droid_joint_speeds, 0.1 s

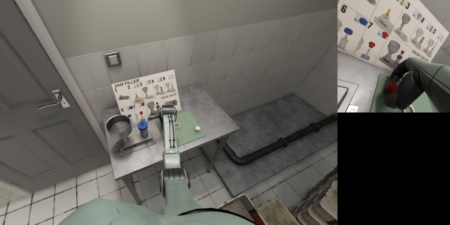R joints -49 30 69 1 -62 -2, 525 540 40, 0 0 -100, 64 77 0, 53, tips 20 20 149, 31 92 150, 8 92 150, -13 49 80. Torso joints 694. Base. Head 45 48. Camera 86 56 853, 48 47 -74, 70 -71 0

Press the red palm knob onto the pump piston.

[0.00, 0.00, 0.00, 0.00, 0.00, 0.00, 0.60, -0.002, -0.094, 0.013, 0.003, 0.058, 0.000, 0.000, 0.047, 0.010, 0.000, -0.005, 0.023, 0.000, 0.000, 0.000, 0.00, 0.00, 0.00]
